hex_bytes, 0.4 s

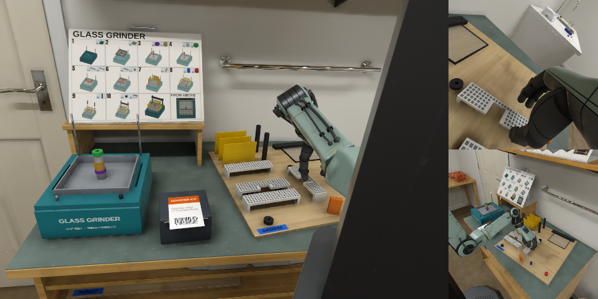R 293 429 735, 0 100 0, 96 0 29, 50, tips 19 21 149, 31 90 150, 8 90 150, -13 48 80. Base. Camera 509, 2 44 90, 100 -5 0

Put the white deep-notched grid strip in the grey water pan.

80A7F69688008008008FC80680E7FF800800800800800800800800800800800800
